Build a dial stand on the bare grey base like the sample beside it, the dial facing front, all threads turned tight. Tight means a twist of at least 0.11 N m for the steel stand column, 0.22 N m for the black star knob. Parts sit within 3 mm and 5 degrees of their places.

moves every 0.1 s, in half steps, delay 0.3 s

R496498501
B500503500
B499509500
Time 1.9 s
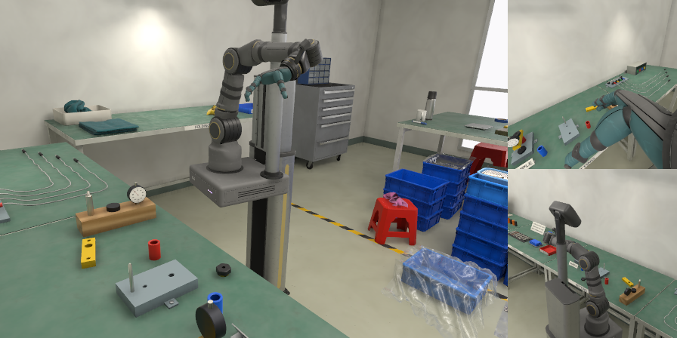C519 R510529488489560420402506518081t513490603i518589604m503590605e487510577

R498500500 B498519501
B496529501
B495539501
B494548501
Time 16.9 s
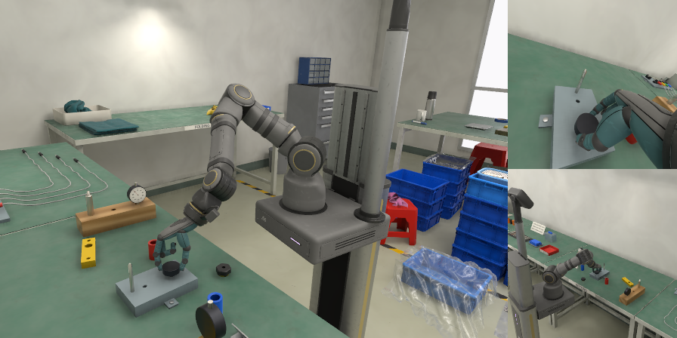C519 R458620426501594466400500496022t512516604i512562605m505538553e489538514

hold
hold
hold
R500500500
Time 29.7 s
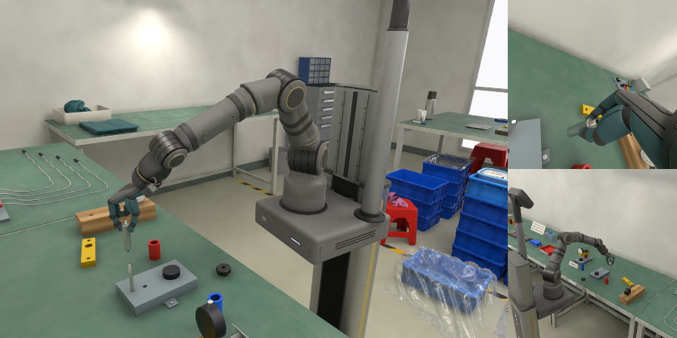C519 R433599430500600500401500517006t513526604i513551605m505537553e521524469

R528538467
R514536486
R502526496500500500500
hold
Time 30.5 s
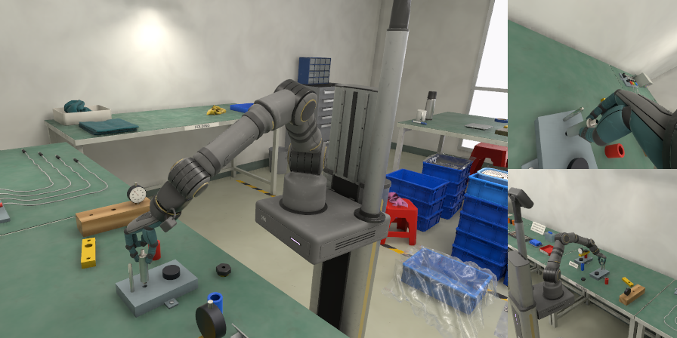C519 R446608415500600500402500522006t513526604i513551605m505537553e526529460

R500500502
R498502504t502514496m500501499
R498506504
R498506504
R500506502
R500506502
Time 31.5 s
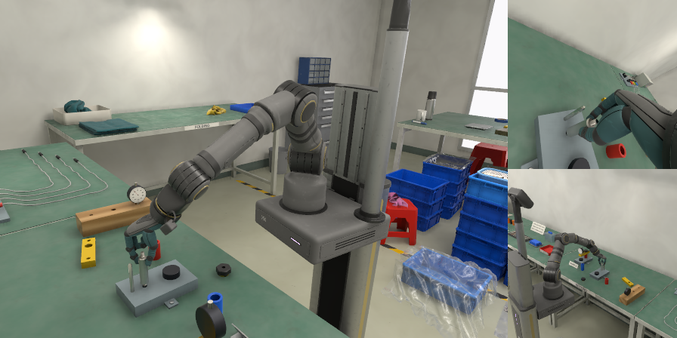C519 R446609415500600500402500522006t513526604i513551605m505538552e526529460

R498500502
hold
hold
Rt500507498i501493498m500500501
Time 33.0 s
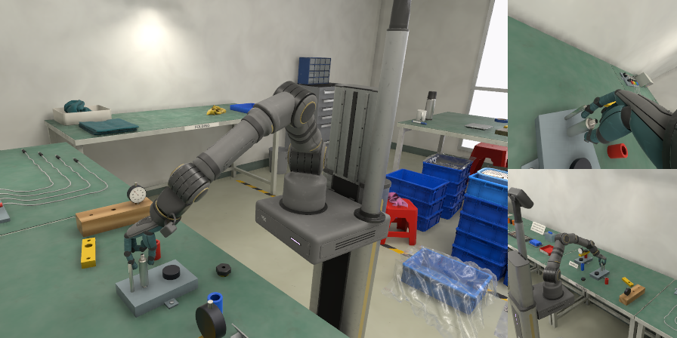C519 R446610416500600500402500522003t502528605i525549605m505538557e525530460

Rt512510497
Rm500500501
Rt511514496i497488495
Rt510515495
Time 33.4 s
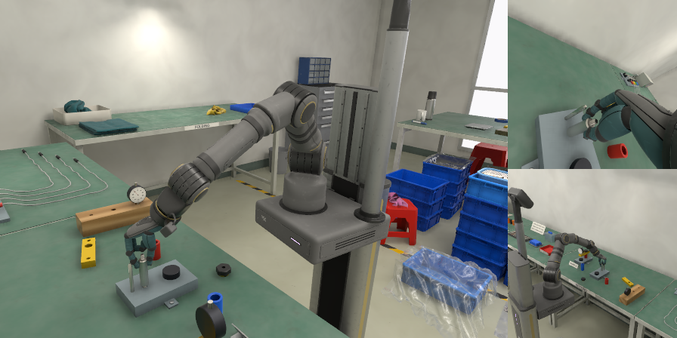C519 R446610415500600500402500522002t505528605i520548606m505538557e525530460

Ri497487494
Rt510516494
hold
Rt504500499i497502500
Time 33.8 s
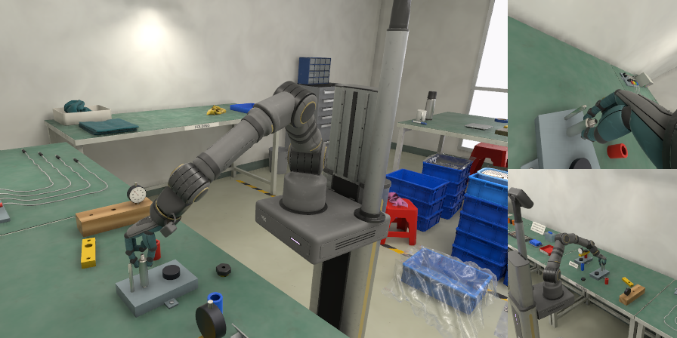C519 R446610416500600500402500522005t508527605i518549606m505538558e525530460

R500498500t504497500i498505500
Rt503496500i498505500
Rt498497500i502503500
Rt491500500i507500500
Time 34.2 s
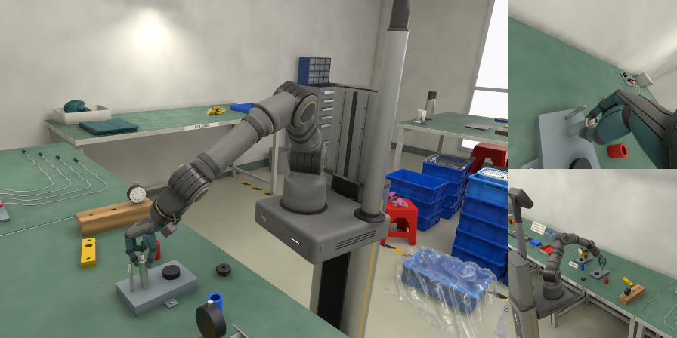C519 R446610416500600500402500522007t512525605i514551606m505538558e525530460

Rt488503500i511497500
Rt489505500i510495500
Rt496508499i504493499
Rt504512499i497489498
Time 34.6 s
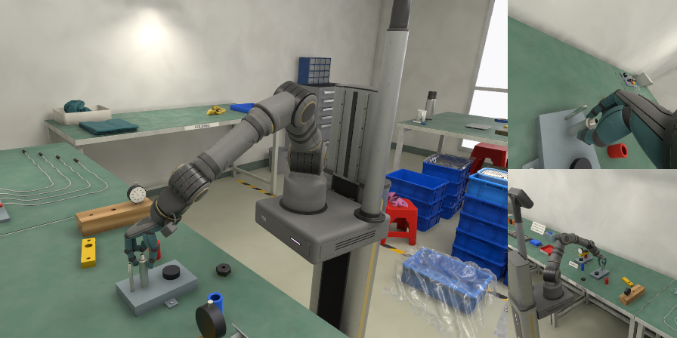C519 R446610415500600500402500522012t511522605i516555606m505538558e525530460

Rt510514497i493485495
Rt512510498i494489496
Rt512509498
Rt512510498
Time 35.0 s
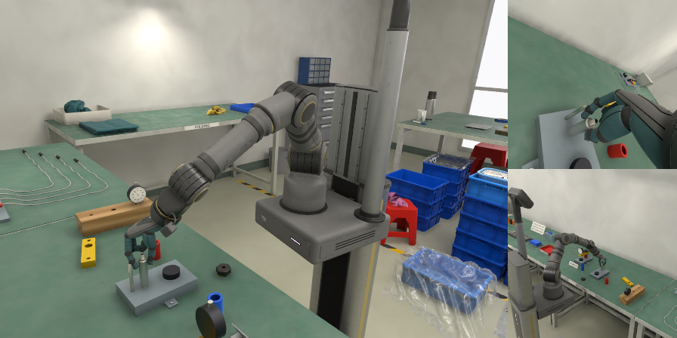C519 R446610415500600500402500522001t503529605i524548605m505538558e525530460

Rt511511497i496489495
Rt511513496
Rt511513495i496488494
Rt511514495
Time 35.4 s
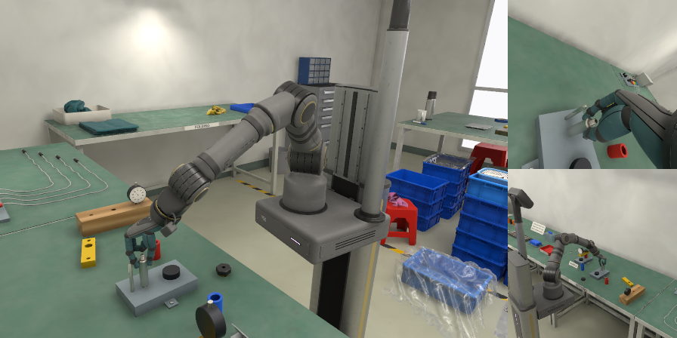C519 R446610416500600500402500522002t506528605i521548606m505538558e525530460

Rt510515495
Ri499485495
Rt503500499i497501500
Rt502497499i497503500
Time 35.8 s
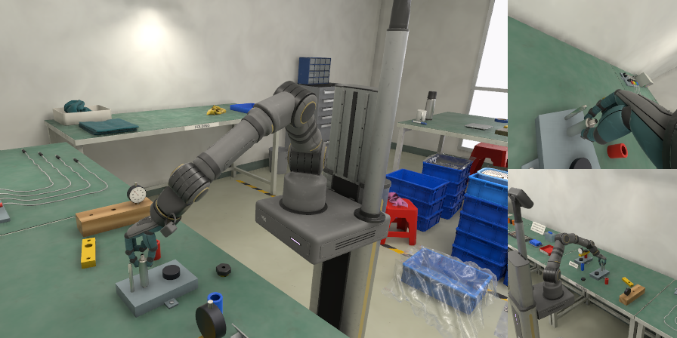C519 R446610416500600500402500522005t510526605i517550605m505538558e525530460

Rt502496500i499505500
Rt500497500
Rt494499500i505501500
Rt489502500i510498500
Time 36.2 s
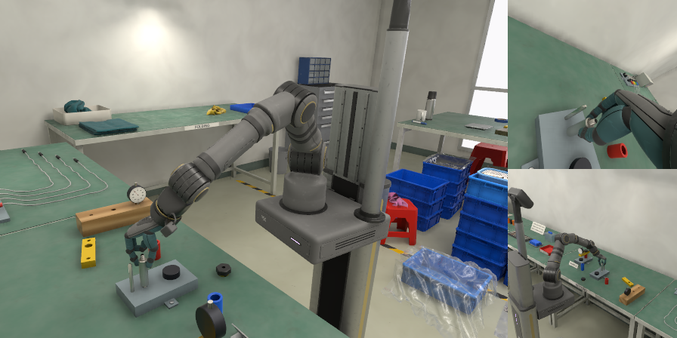C519 R446610415500600500402500522009t514524605i513553606m505538558e525530460

Rt488505500i512495500
Rt493506500i507494500
Rt501510499i500491498
Rt508513498i494486496
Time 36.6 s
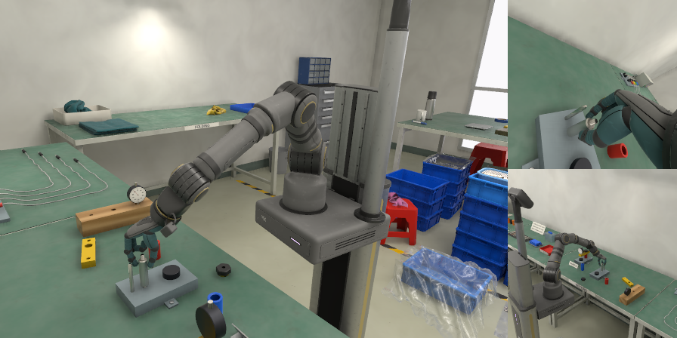C519 R446610415500600500402500522012t509522605i518555606m505538558e525530460

Rt510514497i493485495
Rt512509498i495490496
hold
Rt512510497i495490495
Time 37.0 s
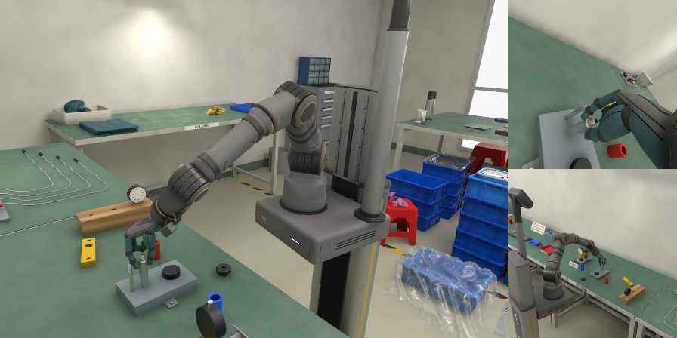C519 R446610415500600500402500522000t504530605i523547605m505538558e525530460

Rt511512497i495489495
Rt511513496
Rt510514495i497487494
Rt509515494i497486494
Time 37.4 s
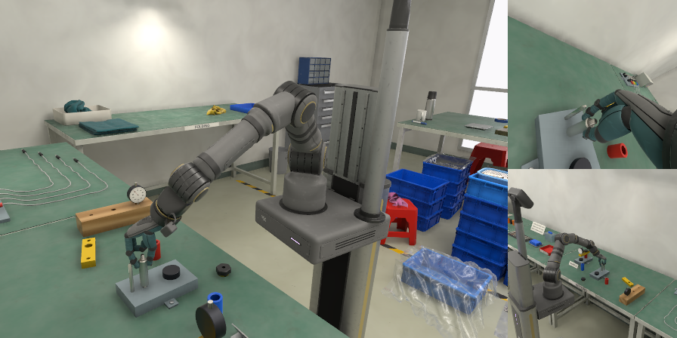C519 R446610416500600500402500522003t506528605i521548606m505538558e525530460

hold
Ri500485495
Rt502499500i499502500
Rt502496500i500505500
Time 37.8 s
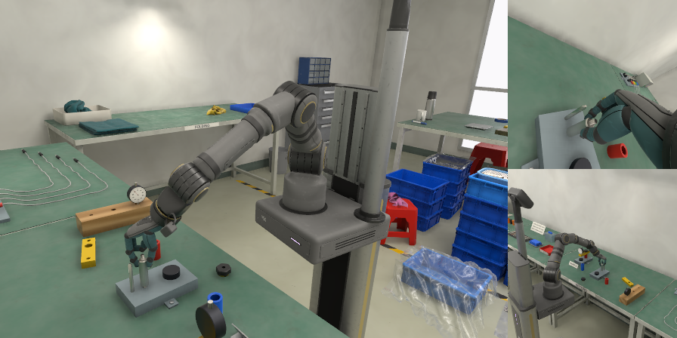C519 R446610416500600500402500522006t511526605i515550606m505538558e525530460

Rt501496500
Rt496497500i503503500
Rt490500500i508500500
Rt487504500i511496500
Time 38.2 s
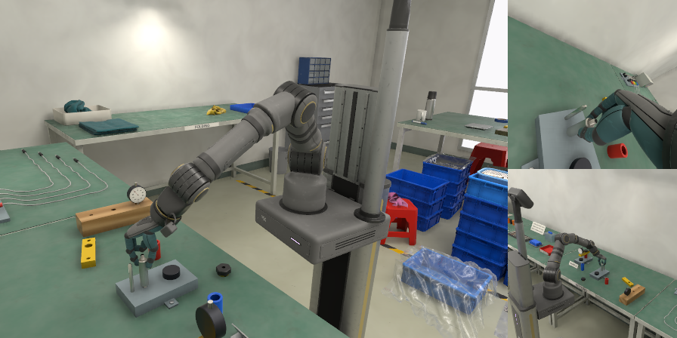C519 R446610415500600500402500522009t514524605i513553606m505538558e525530460

Rt490506500i509494500
Rt498509499i503492499
Rt506512498i496488497
Rt511514497i493486495
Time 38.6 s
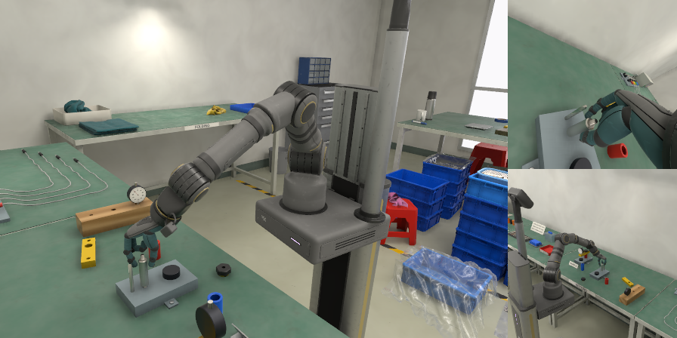C519 R446610415500600500402500522011t506523605i521554606m505538558e525530460

Rt512509498i494489496
R498500502t512509498i496490496
Ri496490496
Rt511512497i496489495
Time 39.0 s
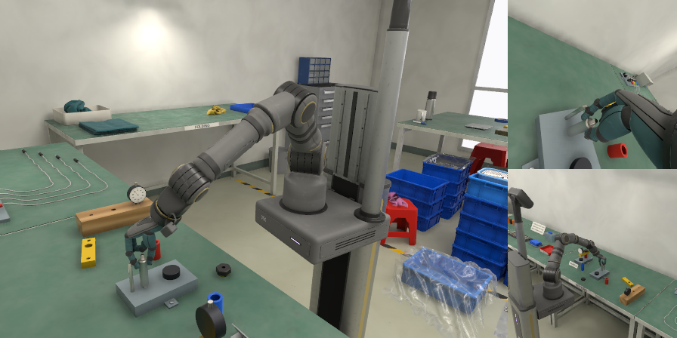C519 R446610415500600500402500522000t504530604i522547605m505538558e525530460

Rt510513496i495488495
Rt510514495
hold
Rt509516494i499486494
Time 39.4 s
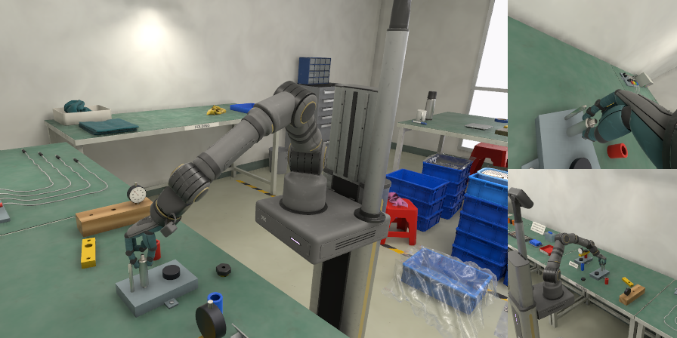C519 R446610415500600500402500522004t507527605i520548606m505538558e525530460

hold
Rt503500500i497501500
Rt502497500i498504500
Rt502496500i499505500
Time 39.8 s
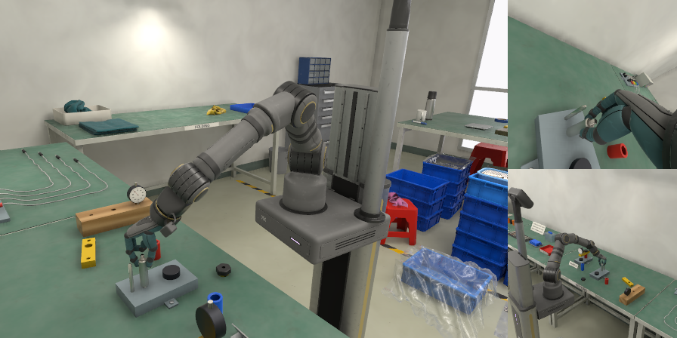C519 R446610416500600500402500522006t512526605i515550606m505538558e525530460

Rt499497499i502503499
Rt493499500i507501500
Rt488503500i510498500
Rt488505500i510495500
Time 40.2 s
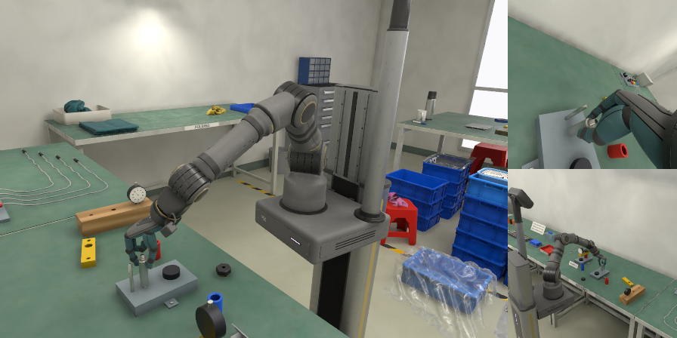C519 R446610415500600500402500522010t515523605i513554606m505538558e525530460

Rt494507500i505494500
Rt503511499i499490498
Rt509514498i494486496
Rt511514497i494486495
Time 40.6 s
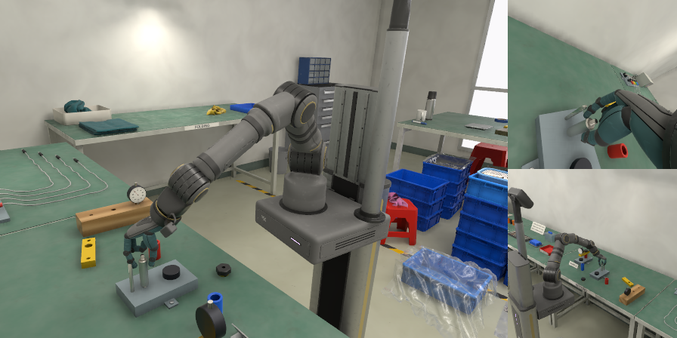C519 R446610415500600500402500522009t504524605i523553606m505538558e525530460

Rt512509498i495490496
Rt512510498i495490496
Rt512510497i494490495
Rt512512496
